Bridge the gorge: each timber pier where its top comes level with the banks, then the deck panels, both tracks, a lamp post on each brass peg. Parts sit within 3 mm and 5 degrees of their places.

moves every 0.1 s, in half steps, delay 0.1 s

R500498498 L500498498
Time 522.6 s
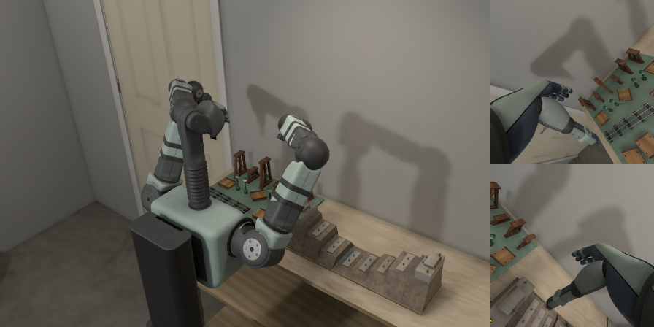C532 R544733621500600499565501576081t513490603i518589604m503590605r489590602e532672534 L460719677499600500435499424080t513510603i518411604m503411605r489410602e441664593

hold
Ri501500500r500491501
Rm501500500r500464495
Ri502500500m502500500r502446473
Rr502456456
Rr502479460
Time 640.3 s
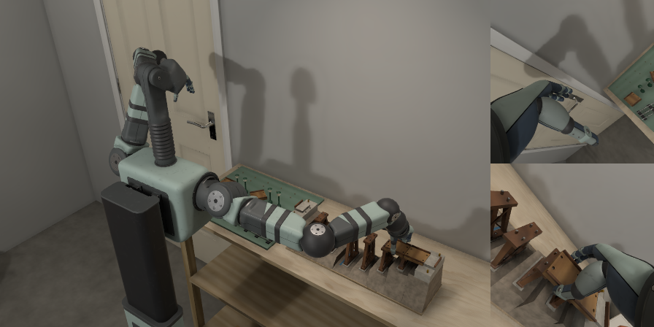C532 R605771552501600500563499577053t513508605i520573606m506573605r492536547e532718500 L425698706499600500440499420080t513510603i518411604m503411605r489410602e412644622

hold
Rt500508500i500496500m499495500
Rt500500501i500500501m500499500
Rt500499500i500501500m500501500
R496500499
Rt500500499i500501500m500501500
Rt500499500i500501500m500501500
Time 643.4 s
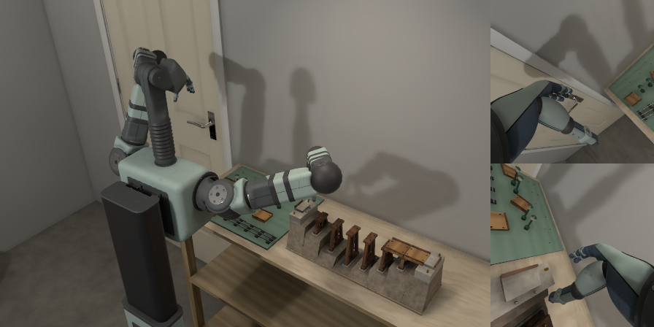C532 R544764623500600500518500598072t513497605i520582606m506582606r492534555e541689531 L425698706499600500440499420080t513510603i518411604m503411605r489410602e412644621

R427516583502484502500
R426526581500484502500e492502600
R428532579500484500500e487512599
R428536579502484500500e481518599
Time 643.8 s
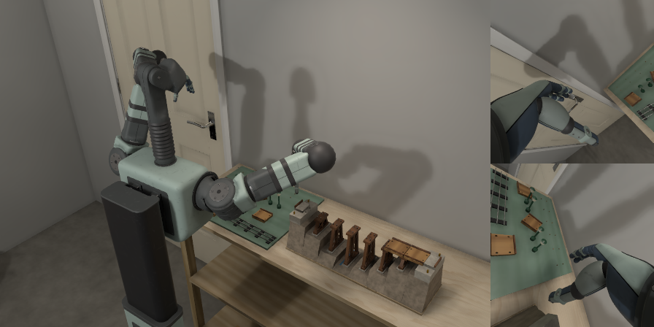C532 R529768641499600500506500600072t513497605i520582606m506582606r492534555e540686552 L425698707499600500440499420080t513510603i518411604m503411605r489410602e412643621

R428536579502484500500e475522596
R428534580500482500500e467526597
R428530580500482500500e460528594
R428530580502484500500e454528589
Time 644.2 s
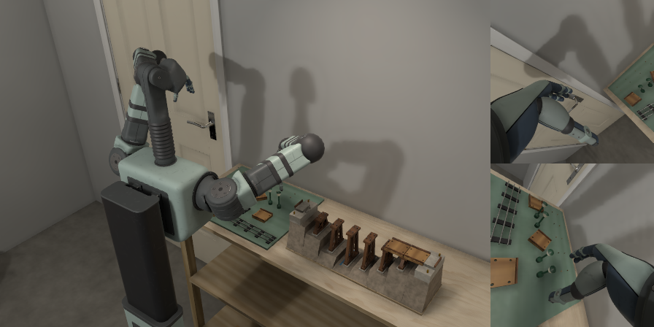C532 R514776659499600499493501600072t513497605i520582606m506582606r492534555e535690573 L425698707499600500440499420080t513510603i518411604m503411605r489410602e412643621

R426528579502484500500e447532586
R428528579500484500500e442538581
R435540571500484500500e443552572
R448562560502488500500
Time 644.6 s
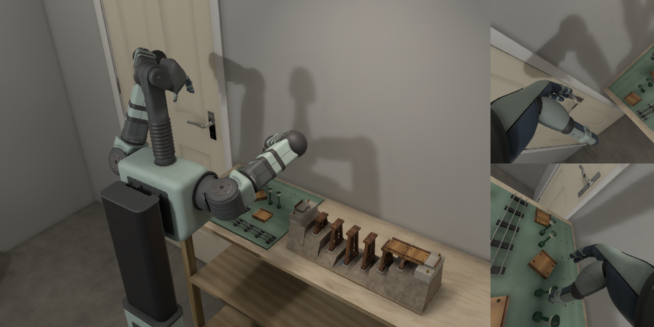C532 R498783676499600499481501598072t513497605i520582606m506582606r492534555e524696592 L425698707499600500440499420080t513510603i518411604m503411605r489410602e412643621

R467576537502492500500
R486576514
R498558500
R501536496
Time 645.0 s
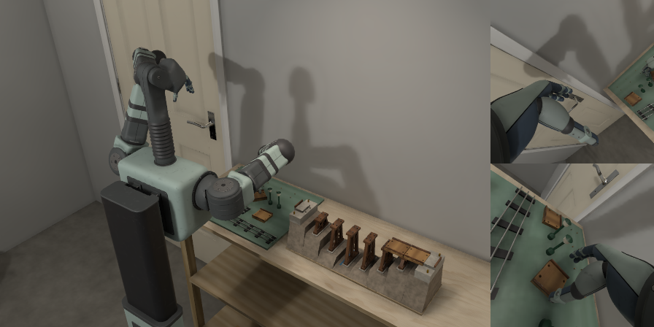C532 R492798683499600499476500597072t513497605i520582606m506582606r492534555e515709602 L425698707499600500440499420080t513510603i518411604m503411605r489410602e412643621

R499518496
R500508498
hold
hold
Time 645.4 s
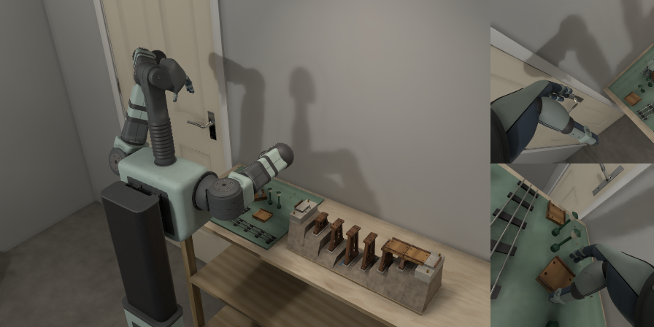C532 R492802683499600500476500597072t513497605i520582606m506582606r492534555e514713602 L425698707499600500440499420080t513510603i518411604m503411605r489410602e412643621

hold
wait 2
R501498496
R503500494
R503500494
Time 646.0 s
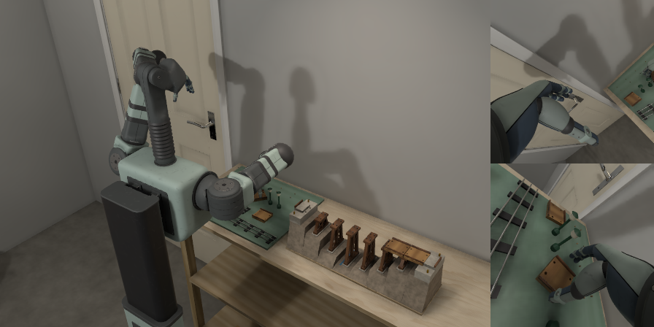C532 R493802683499600500476500597072t513497605i520582606m506582606r492534555e514713602 L425698707499600500440499420080t513510603i518411604m503411605r489410602e412643621

hold
hold
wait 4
R500508498t500503500i500499500m500497500
R500518498t500505500i500497500m500496500
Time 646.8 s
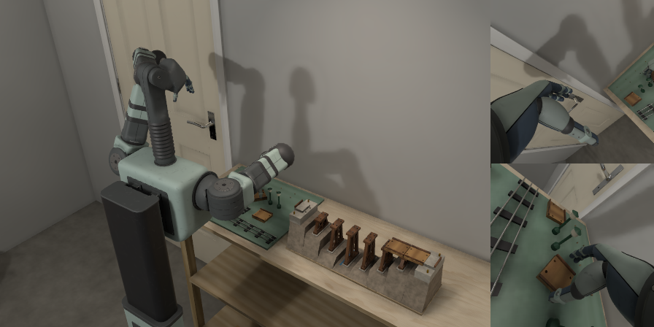C532 R493802683499600500476500597072t513497605i520582606m506582606r492534555e515713602 L425698707499600500440499420080t513510603i518411604m503411605r489410602e412643621

R500522498500500498500m500496500
R500518498t500504500i500497500m500496500
R500514498t500504500m500495500
R498508498t500504500i500498500m500495500
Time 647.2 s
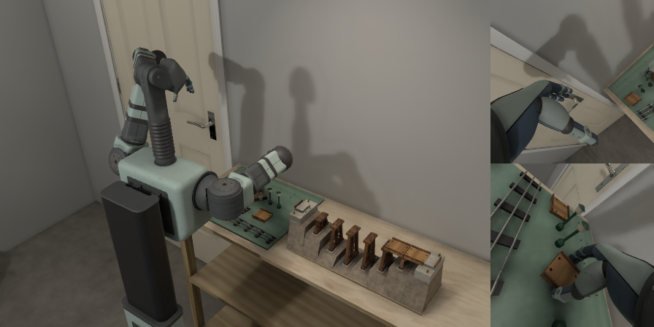C532 R493807683500600500476500597062t513503605i520578606m506577606r492534555e513716603 L425698707499600500440499420080t513510603i518411604m503411605r489410602e412643621

Rt500504500i500498500m500495500
Rt500504500m500495500
Rt500499500i500498500m500500499
Ri500498500
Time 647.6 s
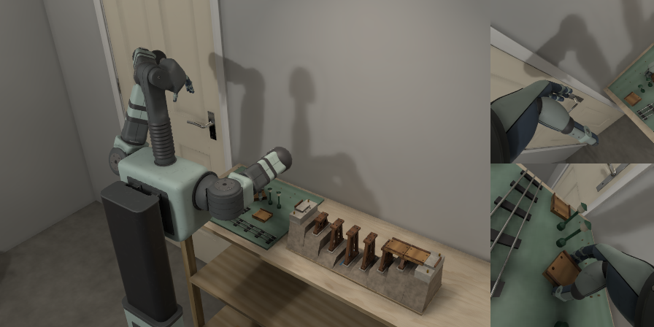C532 R493808683500600500476500597057t513505605i520576606m506573606r492534555e513717603 L425698707499600500440499420080t513510603i518411604m503411605r489410602e412643621

Rm500501500
Ri500498499
hold
Ri500497500
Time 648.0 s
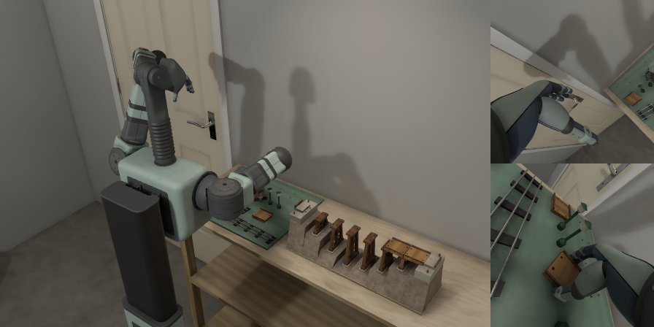C532 R493808683500600500476500597057t513504605i520574605m506574605r492534555e513717603 L425698707499600500440499420080t513510603i518411604m503411605r489410602e412643621

Ri500494500
hold
Rt500505500i500499500m500498500
Rt500513500i499498500m500495499r500500498
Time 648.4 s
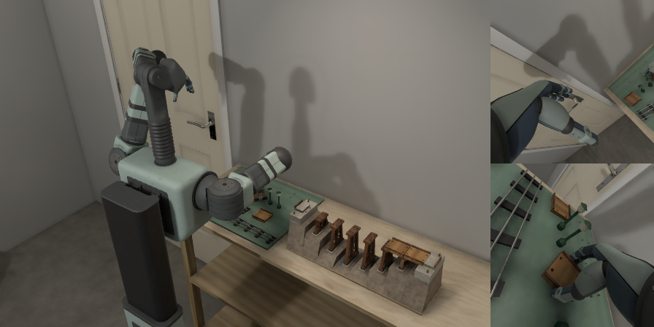C532 R493808683500600500476500597057t513503605i520571605m506574605r492534555e513717603 L425698707499600500440499420080t513510603i518411604m503411605r489410602e412643621

Rt501519499i499495500m500492499
Rt501516499i499492500r500500497
Rt501516499i499490500m500492499
R499496496r500500498
R499474496r500500498
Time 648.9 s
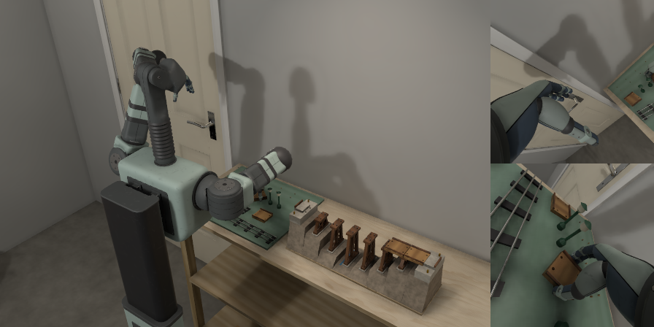C532 R493808683500600500476500597053t513507605i520572605m506573605r492534552e513717603 L425698707499600500440499420080t513510603i518411604m503411605r489410602e412643621

R500448498r500500498
R500418498
R501396494r500500498e520434483
R515394478500504500500
